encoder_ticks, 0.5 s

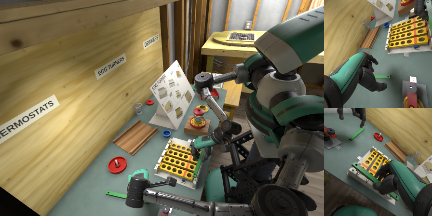R joints 84 -3 -97 108 -138 101 -59, 333 158 89, 2 11 -99, 99 -16 0, 12, tips 16 32 124, 21 60 125, 4 58 125, -12 57 121, -28 56 110. L joints 83 61 -81 70 119 -70 -68, 547 341 114, -1 0 -100, -35 94 1, 46, tips 15 -5 124, 15 -88 125, 6 -44 74, -10 -40 66, -22 -39 59. Torso joints 283. Base. Camera 397 648 754, 16 -79 -60, -99 -15 -7
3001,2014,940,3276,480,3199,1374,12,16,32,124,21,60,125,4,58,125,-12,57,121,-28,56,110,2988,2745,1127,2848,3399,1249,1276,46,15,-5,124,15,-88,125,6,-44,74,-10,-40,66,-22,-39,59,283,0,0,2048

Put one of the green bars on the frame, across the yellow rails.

2989,2014,942,3274,470,3203,1370,0,16,36,123,21,60,125,4,57,125,-12,57,121,-28,56,110,2988,2745,1127,2848,3399,1249,1276,46,15,-5,124,15,-88,125,6,-44,74,-10,-40,65,-21,-39,59,283,0,0,2048
